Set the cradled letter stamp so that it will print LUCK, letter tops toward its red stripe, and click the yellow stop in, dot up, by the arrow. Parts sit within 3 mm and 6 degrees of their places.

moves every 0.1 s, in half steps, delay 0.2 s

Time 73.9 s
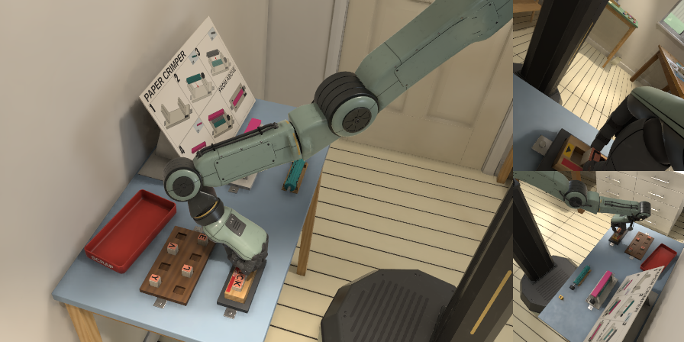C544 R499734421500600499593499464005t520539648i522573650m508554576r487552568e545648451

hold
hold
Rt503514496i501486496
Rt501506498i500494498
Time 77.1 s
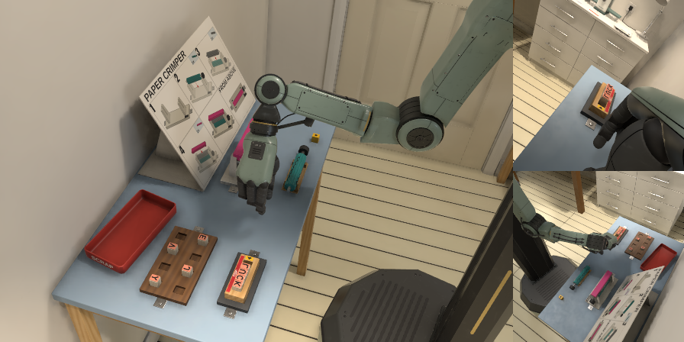C544 R511728464508600496459500409017t519531649i521581650m508552589r487548580e597682479

R541500596500570497500
R545498597498568499500
R548498599498564499500
R553500600500558497500
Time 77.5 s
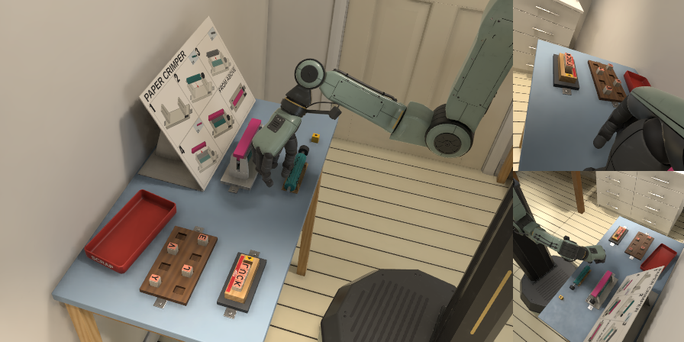C544 R519727485506599489417499444017t519531649i521581651m508552589r487548580e615685477

R556500602500550497500
R560498603500542497500
R561498601501540498500
R563500600501540498500
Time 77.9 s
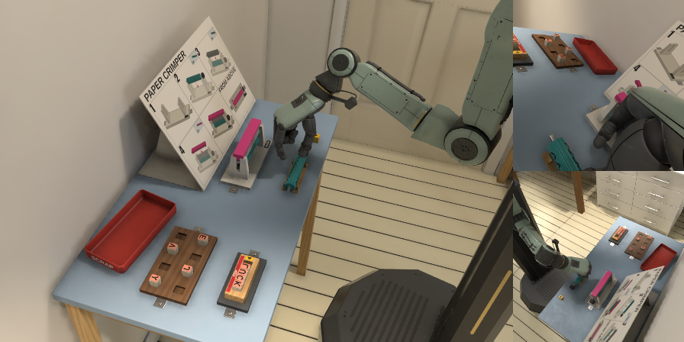C544 R530727507501599485401499484017t519531649i521581650m508552589r487548580e624685471

R559504597500538497500
R549508587500538497500
R539512572501536498500
R527514548501530498500
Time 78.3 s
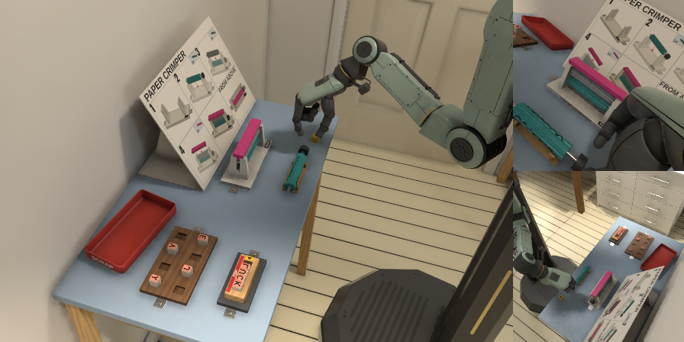C544 R543726528496599483401499514017t519531649i521581650m508552589r487548580e624685469

R514510528501520498500
R506506512
hold
hold
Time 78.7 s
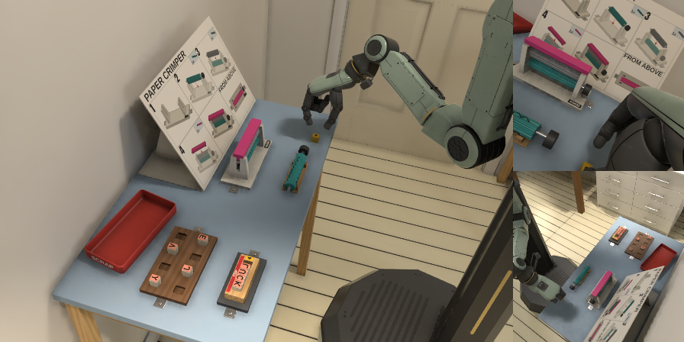C544 R549729540493598483407499536017t519531649i521581650m508552589r487548580e623685468

hold
R499514502
R497532500
R497544500
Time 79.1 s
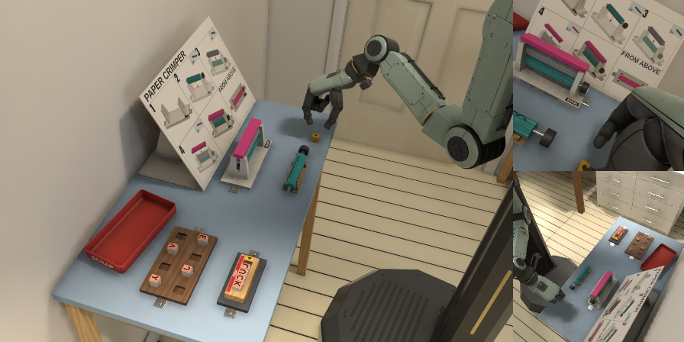C544 R549729540493599484407499536017t519531649i521581651m508552589r487548580e623685468

R497546500
R499536502
R500524500
R500512500
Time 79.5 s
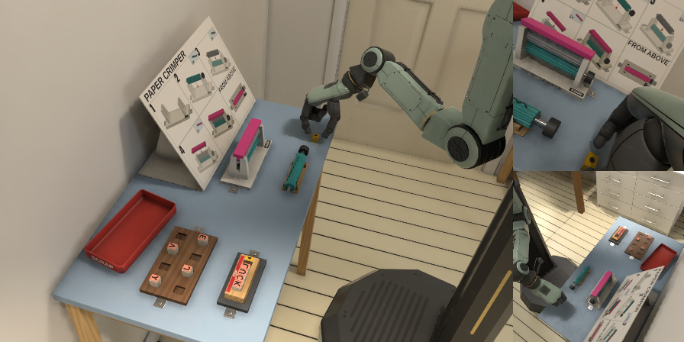C544 R549739540494598484407500536017t519531649i521581650m508552589r487548580e624685468

hold
hold
Rt500502500i500497500
Rt500505500i500493500
Rt500505500
